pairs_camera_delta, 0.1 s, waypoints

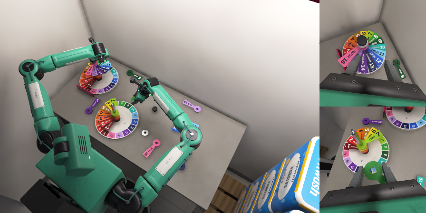R -158 -45 1400, -53 37 76, 17 -84 52, 48. L -398 -317 1505, -23 4 97, 91 -35 23, 64. Base. Camera 1371, -1 -54 -84

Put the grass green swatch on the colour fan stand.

R: position x=-30 y=-5 z=-8 rotation rx=-0.2 ry=-9.3 rz=-14.8 grip=-6 | L: position x=-8 y=-29 z=+2 rotation rx=+0.1 ry=+0.6 rz=+0.5 | base forward=+0 left=-1 turn_left=+0.0
